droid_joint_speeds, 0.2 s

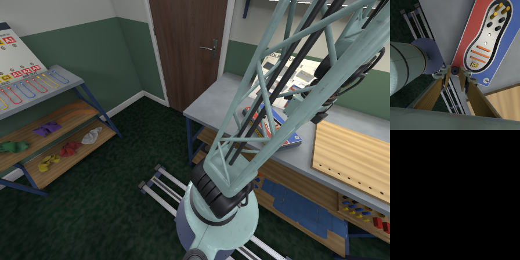R joints 110 10 144 0 26 -82, -108 -376 89, 0 0 -100, -47 -88 0, 27. Torso joints 21. Base. Camera 23 147 595, 36 -52 -77, -83 -56 0

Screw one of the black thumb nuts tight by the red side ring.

[0.00, 0.00, 0.00, 0.00, 0.00, 1.56, 1.00, 0.000, 0.000, 0.000, 0.00]
